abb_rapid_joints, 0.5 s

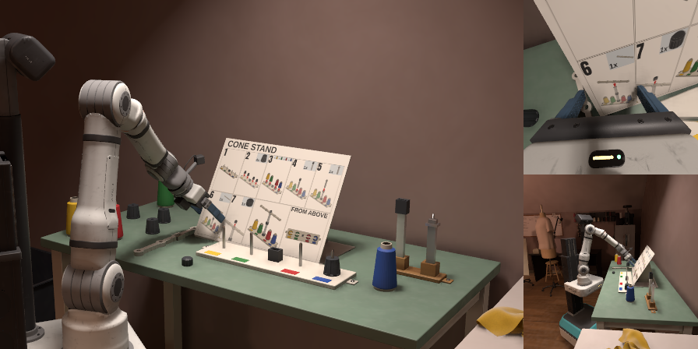R joints -51 8 121 -63 27 88, 466 352 69, 67 17 -73, 25 -97 0, 96. Torso joints 297. Base. Camera -239 -1540 655, 41 88 -23, 91 -42 1
MoveAbsJ [-50.6,8.3,121.2,-63.0,27.1,88.3], vmax, fine, tool0;
g_MoveTo 96.3;
Set_torso [296.7];
Set_base [0.0,0.0,0.0];

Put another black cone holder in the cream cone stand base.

MoveAbsJ [-46.6,9.9,119.9,-63.3,24.3,85.9], vmax, fine, tool0;
Set_base [-0.3,0.0,0.0];
